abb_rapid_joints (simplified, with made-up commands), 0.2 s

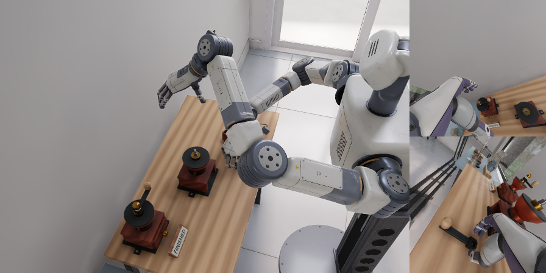R joints 21 54 -47 106 68 -47 -27, 450 -201 35, 0 0 -100, 51 86 0, 38, tips 15 20 124, 24 73 125, 6 73 125, -10 40 66, -21 39 60. L joints 111 5 -74 69 70 -98 60, 608 -48 545, 0 0 -100, -100 0 0, 96, tips 15 12 123, 21 -106 124, 4 -106 125, -13 -107 122, -28 -104 102. Torso joints 780. Base. Camera 444 772 1333, 9 -65 -76, -100 -7 -6
T_ROB_R: MoveAbsJ [21.4,53.9,-47.4,106.0,67.8,-47.2,-26.5], v10, fine, tool0;
T_ROB_R: g_MoveTo 37.9;
T_ROB_R: Set_thumb [14.9,20.3,124.2];
T_ROB_R: Set_index [23.8,73.5,125.3];
T_ROB_R: Set_middle [6.3,72.9,125.2];
T_ROB_R: Set_ring [-10.1,40.5,65.7];
T_ROB_R: Set_little [-21.5,39.0,59.7];
T_ROB_L: MoveAbsJ [111.0,4.8,-73.6,68.6,69.5,-97.6,60.2], v10, fine, tool0;
T_ROB_L: g_MoveTo 96.0;
T_ROB_L: Set_thumb [15.1,12.0,123.1];
T_ROB_L: Set_index [21.1,-105.7,124.2];
T_ROB_L: Set_middle [4.0,-106.2,125.3];
T_ROB_L: Set_ring [-12.5,-106.9,121.5];
T_ROB_L: Set_little [-28.1,-104.4,102.2];
Set_torso [780.1];
Set_base [0.0,0.0,0.0];

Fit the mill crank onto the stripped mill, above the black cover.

T_ROB_R: MoveAbsJ [20.6,52.9,-48.0,104.0,67.5,-45.8,-28.0], v80, fine, tool0;
T_ROB_R: g_MoveTo 28.1;
T_ROB_R: Set_thumb [14.9,25.3,124.2];
T_ROB_R: Set_index [23.8,68.4,125.3];
T_ROB_R: Set_middle [6.3,67.9,125.1];
T_ROB_R: Set_ring [-10.1,40.6,65.8];
T_ROB_R: Set_little [-20.7,39.0,59.3];
Set_base [0.0,0.1,0.0];
